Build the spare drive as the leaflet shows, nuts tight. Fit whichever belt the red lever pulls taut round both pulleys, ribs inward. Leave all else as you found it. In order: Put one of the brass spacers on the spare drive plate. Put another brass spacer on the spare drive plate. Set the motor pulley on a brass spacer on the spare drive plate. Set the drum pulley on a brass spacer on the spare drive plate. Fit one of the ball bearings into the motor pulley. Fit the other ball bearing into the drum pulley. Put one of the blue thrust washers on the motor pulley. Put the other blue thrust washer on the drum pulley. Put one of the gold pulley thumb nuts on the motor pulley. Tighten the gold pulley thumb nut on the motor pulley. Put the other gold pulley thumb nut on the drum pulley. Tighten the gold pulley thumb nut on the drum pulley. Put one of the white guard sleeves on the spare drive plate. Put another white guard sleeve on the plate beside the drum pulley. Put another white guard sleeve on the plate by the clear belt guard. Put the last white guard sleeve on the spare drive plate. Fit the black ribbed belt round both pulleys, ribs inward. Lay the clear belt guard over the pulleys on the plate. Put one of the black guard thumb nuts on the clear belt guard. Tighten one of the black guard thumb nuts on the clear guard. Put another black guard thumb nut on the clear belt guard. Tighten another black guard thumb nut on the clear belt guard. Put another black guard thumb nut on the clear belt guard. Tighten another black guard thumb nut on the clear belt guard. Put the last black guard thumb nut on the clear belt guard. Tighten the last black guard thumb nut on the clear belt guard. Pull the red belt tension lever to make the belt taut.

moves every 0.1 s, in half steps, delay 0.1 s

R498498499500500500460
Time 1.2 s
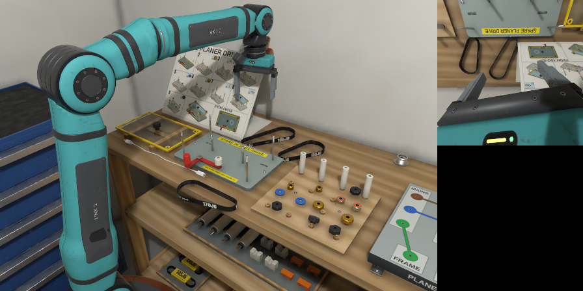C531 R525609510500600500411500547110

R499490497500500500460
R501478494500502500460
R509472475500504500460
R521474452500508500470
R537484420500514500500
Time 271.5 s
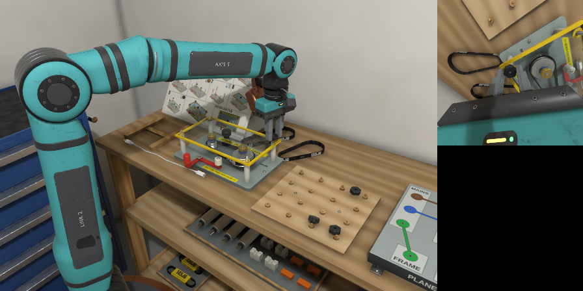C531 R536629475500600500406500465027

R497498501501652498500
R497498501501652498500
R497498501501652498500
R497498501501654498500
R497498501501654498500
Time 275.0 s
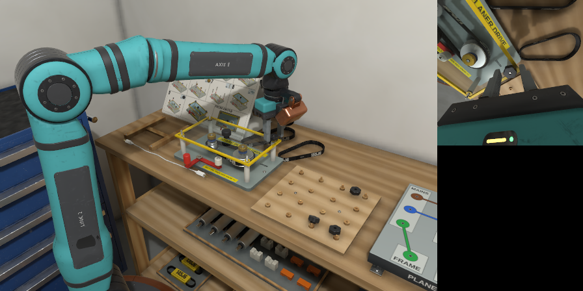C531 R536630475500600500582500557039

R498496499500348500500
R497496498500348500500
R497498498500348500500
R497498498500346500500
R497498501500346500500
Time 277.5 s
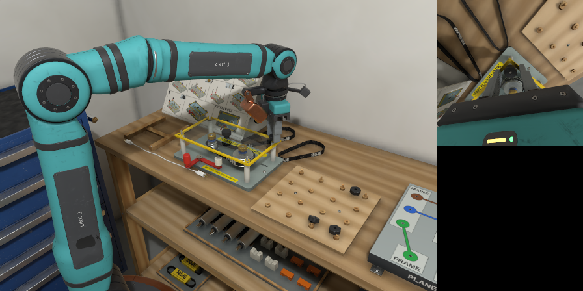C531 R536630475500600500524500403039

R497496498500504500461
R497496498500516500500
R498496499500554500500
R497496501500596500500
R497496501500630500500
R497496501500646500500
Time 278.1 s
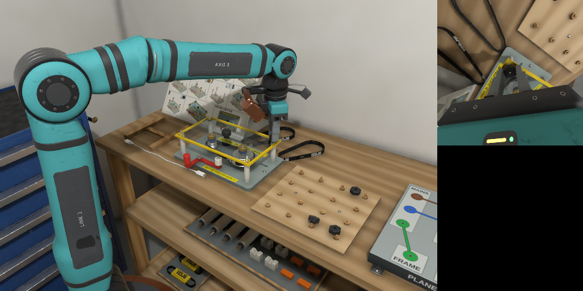C531 R536630475500600500503500400025

R497496501500650500500
R498496499500652500500
R498498499501652498500
R498498499501654498500
R498498499501654498500
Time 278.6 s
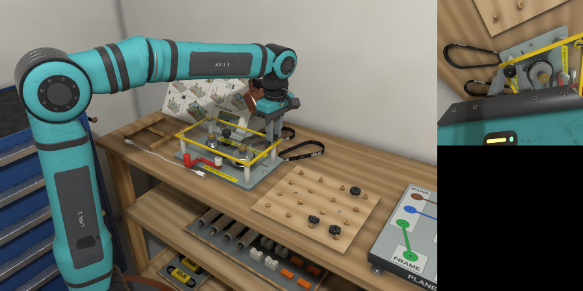C531 R536630475500600500418500443025

R497498501501654498500
R497498501501654498500
R497498501501654498500
R497498501501652498500
R497498501501652498500
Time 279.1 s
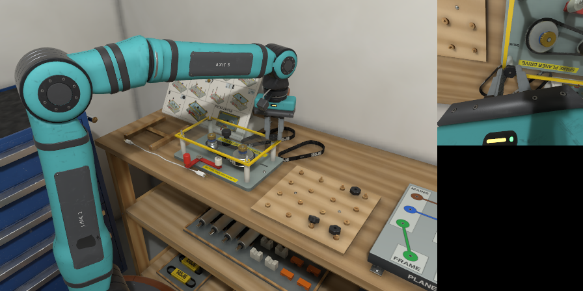C531 R536630475500600500409500541025

R498498499501652498500
R497498501501654498500
R497498501501654498500
R497498501501654498500
R497498501501654498500
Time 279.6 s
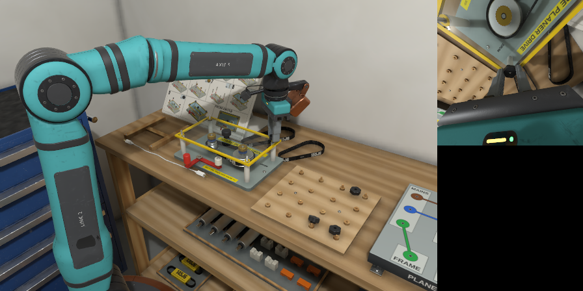C531 R536630475500600500488500599025

R497498501500654500500
R497498501500654500500
R497498501500652500500
R497498501500652500500
R497498501500652500500
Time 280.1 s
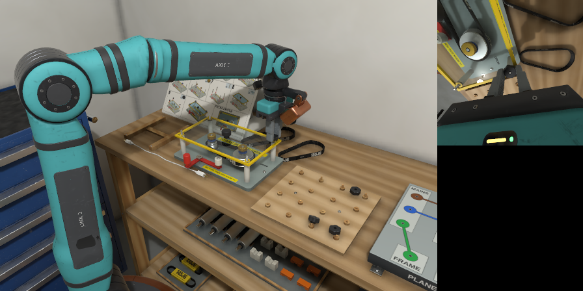C531 R536630475500600500585500553025

R497498501500654500500
R497498501500654500500
R497498501500652500500
R497498501500620500500
R497498501500576500500
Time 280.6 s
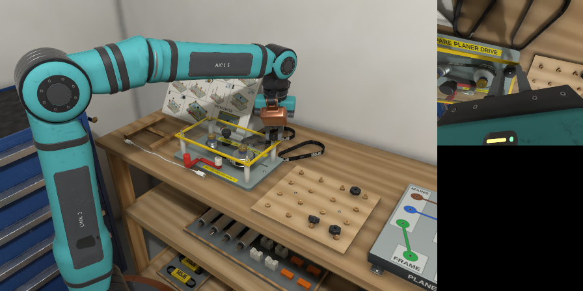C531 R536630475500600500593500464025

hold
hold
hold
hold
R497498501500496500514
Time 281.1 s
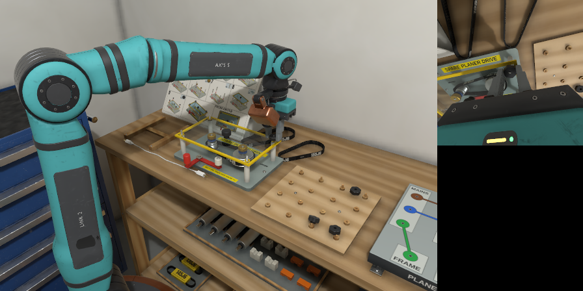C531 R536630475500600500576500435025

R497498501500484500500
R497498501500446500500
R497496498500404500500
R497496498500370500500
R497496498500354500500
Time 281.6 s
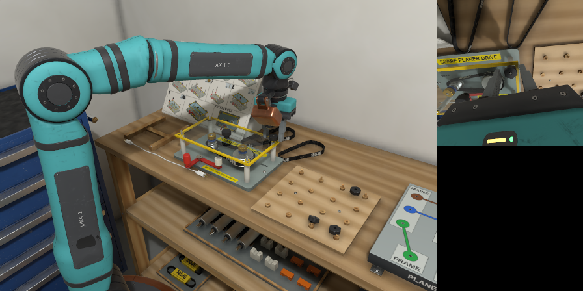C531 R536630475500600500592500461039

R498498499500350500500
R498498499501348498500
R498498499501346498500
R497496498501346498500
R497496498498346499500
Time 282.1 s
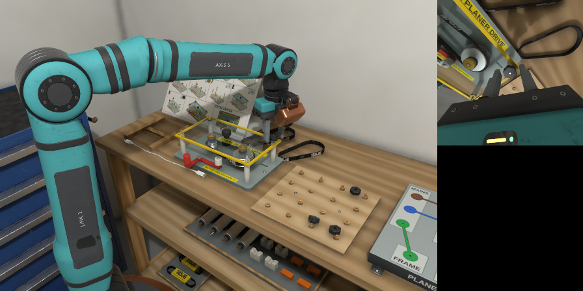C531 R536630475500600500582500557039

R498496499498348499500
R497498501500348500500
R498498499500348500500
R498498499500346500500
R498496499500346500500
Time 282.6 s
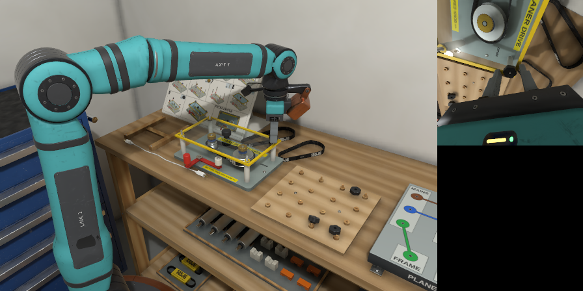C531 R536630475500600500494500600039

R498496499500346500500
R498496499500346500500
R497498498500346500500
R497498498500348500500
R496498500500348500500
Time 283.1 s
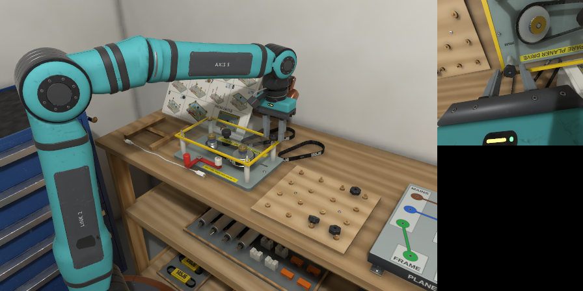C531 R536630475500600500411501545039

R497498501500348500500
R497498501500346500500
R498498499499346502500
R498496499499346502500
R498496499499346502500
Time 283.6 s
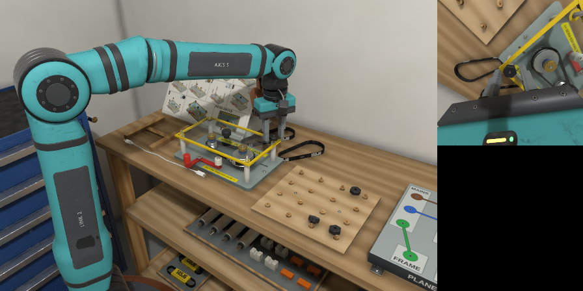C531 R536630475501600500410500456039

R498496499500348500500
R498498499500348500500
R498498499500348500500
R498498499500380500500
R497498501500424500500
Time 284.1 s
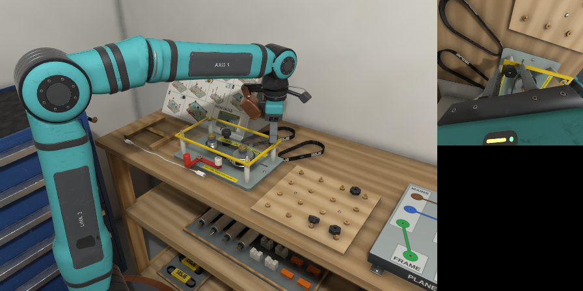C531 R536630475500600500501500400039

hold
hold
R497496498
hold
R497496498500500500461
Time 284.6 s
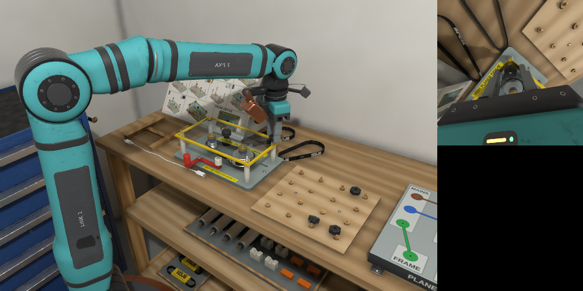C531 R536630475500600500524500403039

R498498499500502500500
R498498499500508500500
R498498499500540500500
R497498501500582500500
R497498501500622500500
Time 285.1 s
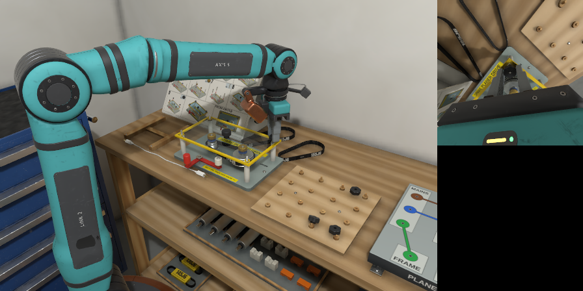C531 R536630475500600500519500402026

R497498501501642498500
R498498499501650498500
R498498499501652498500
R498498499501654498500
R498498499501654498500
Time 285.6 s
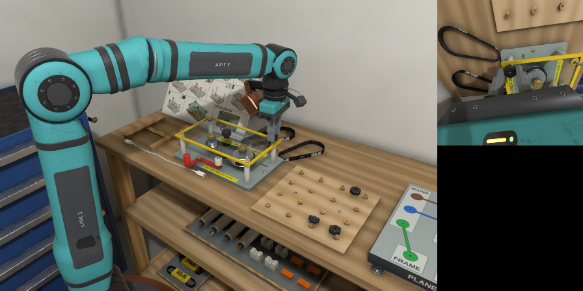C531 R536630475500600500428500430025

R498498499501654498500
R498498499501652498500
R498498499501652498500
R497498501501654498500
R497498501501654498500
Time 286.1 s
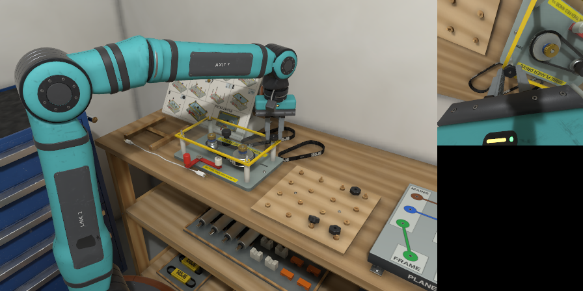C531 R536630475500600500403500525025

R497498501501654498500
R497498501500652500500
R497498498500654500500
R497498498500654500500
R496498500500654500500
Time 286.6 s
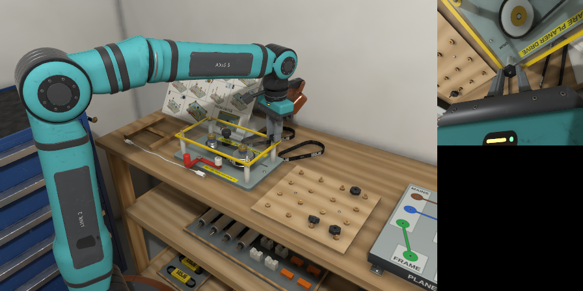C531 R536630475500600500462500592025

R496498500500652500500
R497498501500652500500
R497498501500654500500
R497498501500654500500
R497498501500654500500
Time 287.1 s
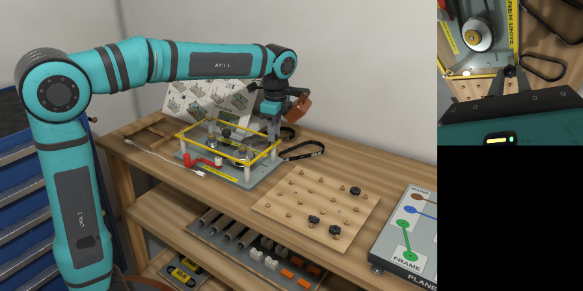C531 R536630475500600500560500580025

R497498501500654500500
R497498501500654500500
R497498501500654500500
R497498501500652500500
R497498501500632500500
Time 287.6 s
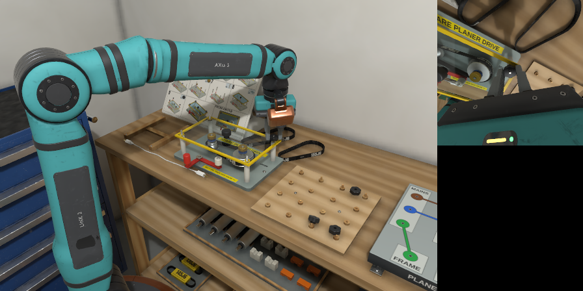C531 R536630475500600500598500480025

R497498501500590500500
hold
hold
hold
hold
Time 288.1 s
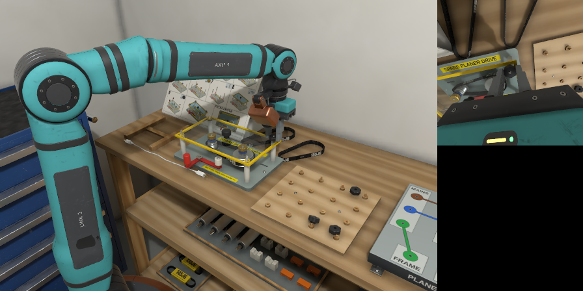C531 R536630475501600499576499435025

hold
R497498501502494501514
R497498501502484501500
R498498499500446500500
R497498498500404500500
